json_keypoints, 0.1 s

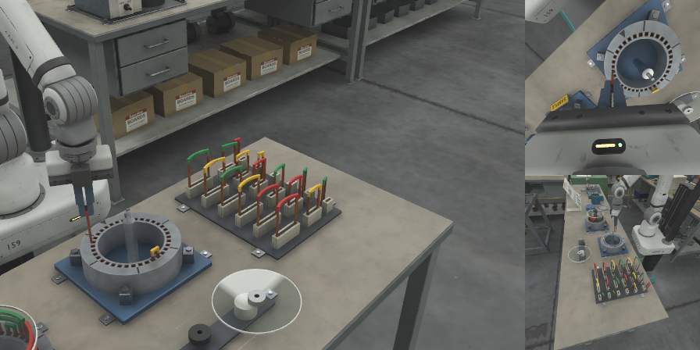R 374 43 1018, -1 -1 -100, 41 91 -1, 4. Camera 1246 -345 1675, -60 59 -54, 68 73 3
{"arm": {"points": [376.0, 43.7, 1137.8, 369.3, 32.0, 1017.9, 379.2, 53.7, 1017.6]}}

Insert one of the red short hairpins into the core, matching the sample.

{"arm": {"points": [376.0, 43.9, 1136.6, 370.3, 33.9, 1016.7, 378.6, 52.0, 1016.4]}}
